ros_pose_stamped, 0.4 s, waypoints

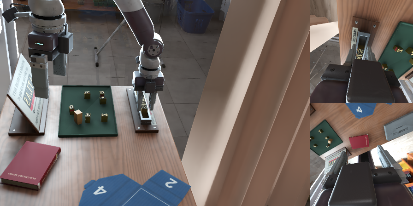R 349 -23 1088, 0 0 -100, 0 -100 0, 94. L 534 316 840, 0 0 -100, -95 -31 0, 31. Base. Camera 619 -662 1485, -5 84 -54, 99 13 12
right_pose: {position: {x: 0.3495, y: -0.0229, z: 1.0878}, orientation: {x: 1.000, y: 0.000, z: -0.001, w: 0.001}}
right_gripper: {position: 0.0940}
left_pose: {position: {x: 0.5340, y: 0.3159, z: 0.8396}, orientation: {x: -0.810, y: 0.587, z: 0.001, w: 0.002}}
left_gripper: {position: 0.0312}
base: {forward: 0.0000, left: 0.0000, turn_left: 0.000}

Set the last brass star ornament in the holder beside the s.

right_pose: {position: {x: 0.3491, y: -0.0231, z: 1.0880}, orientation: {x: 1.000, y: 0.000, z: -0.001, w: 0.001}}
left_pose: {position: {x: 0.3942, y: 0.3564, z: 0.8364}, orientation: {x: -0.847, y: 0.531, z: 0.001, w: 0.001}}
